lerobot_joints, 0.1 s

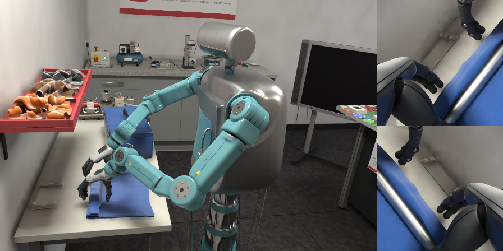R joints 60 32 -82 95 24 -59 62, 530 -102 38, 7 1 -100, 97 23 7, 70, tips 15 4 124, 21 89 126, 4 89 125. L joints 42 17 -57 90 14 -67 43, 531 50 38, 7 -2 -100, -97 25 -7, 70, tips 15 -4 124, 21 -89 126, 4 -89 125. Torso joints 387. Base. Camera 441 1133 768, -21 -91 -37, -98 20 6
{"right_j1.pos": 59.7, "right_j2.pos": 31.6, "right_j3.pos": -81.7, "right_j4.pos": 94.8, "right_j5.pos": 24.0, "right_j6.pos": -59.0, "right_j7.pos": 62.2, "right_grip.pos": 73, "right_thumb_x.pos": 15.1, "right_thumb_y.pos": 4.0, "right_thumb_z.pos": 124.3, "right_index_x.pos": 21.3, "right_index_y.pos": 89.2, "right_index_z.pos": 125.6, "right_middle_x.pos": 3.8, "right_middle_y.pos": 89.2, "right_middle_z.pos": 125.2, "left_j1.pos": 42.5, "left_j2.pos": 17.5, "left_j3.pos": -56.6, "left_j4.pos": 90.3, "left_j5.pos": 14.1, "left_j6.pos": -67.0, "left_j7.pos": 42.9, "left_grip.pos": 73, "left_thumb_x.pos": 15.1, "left_thumb_y.pos": -4.2, "left_thumb_z.pos": 124.2, "left_index_x.pos": 21.2, "left_index_y.pos": -88.8, "left_index_z.pos": 125.6, "left_middle_x.pos": 4.1, "left_middle_y.pos": -89.0, "left_middle_z.pos": 125.4, "t1.pos": 387.1, "forward.pos": 0.0, "left.pos": 0.0, "turn_left.pos": 0.0}

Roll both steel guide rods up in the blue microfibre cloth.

{"right_j1.pos": 59.2, "right_j2.pos": 32.2, "right_j3.pos": -81.7, "right_j4.pos": 96.2, "right_j5.pos": 23.3, "right_j6.pos": -59.7, "right_j7.pos": 62.9, "right_grip.pos": 73, "right_thumb_x.pos": 15.1, "right_thumb_y.pos": 4.0, "right_thumb_z.pos": 124.3, "right_index_x.pos": 21.3, "right_index_y.pos": 89.4, "right_index_z.pos": 125.6, "right_middle_x.pos": 3.8, "right_middle_y.pos": 89.4, "right_middle_z.pos": 125.2, "left_j1.pos": 42.4, "left_j2.pos": 18.3, "left_j3.pos": -57.8, "left_j4.pos": 91.6, "left_j5.pos": 13.9, "left_j6.pos": -67.3, "left_j7.pos": 44.3, "left_grip.pos": 73, "left_thumb_x.pos": 15.1, "left_thumb_y.pos": -4.2, "left_thumb_z.pos": 124.2, "left_index_x.pos": 21.2, "left_index_y.pos": -89.4, "left_index_z.pos": 125.6, "left_middle_x.pos": 4.1, "left_middle_y.pos": -89.5, "left_middle_z.pos": 125.4, "t1.pos": 387.3, "forward.pos": 0.1, "left.pos": 0.0, "turn_left.pos": 0.0}
